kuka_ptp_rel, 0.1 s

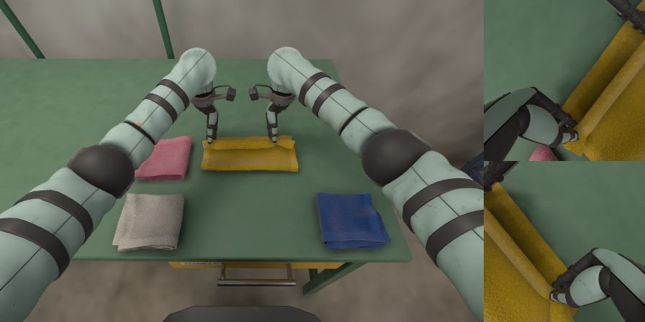R joints 77 18 -43 44 91 -113 64, 594 -88 855, -58 -7 -81, 80 9 -59, 0, tips 13 30 105, 18 43 106, 5 42 104. L joints 72 12 -26 47 79 -122 66, 589 85 855, -59 5 -81, -81 7 59, 0, tips 12 -30 106, 19 -42 105, 3 -41 106. Torso joints 227. Base. Head 0 45. Camera 150 0 1342, 60 0 -80, 0 -100 0

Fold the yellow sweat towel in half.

R: SET_thumb({thumb_x -1.5, thumb_y -16.0, thumb_z 7.0})
R: SET_index({index_x 1.0, index_y 14.0, index_z 5.5})
R: SET_middle({middle_x 0.0, middle_y 9.5, middle_z 2.5})
L: SET_thumb({thumb_x -2.0, thumb_y 16.0, thumb_z 7.5})
L: SET_index({index_x 1.8, index_y -14.4, index_z 5.9})
L: SET_middle({middle_x -0.5, middle_y -11.0, middle_z 3.0})
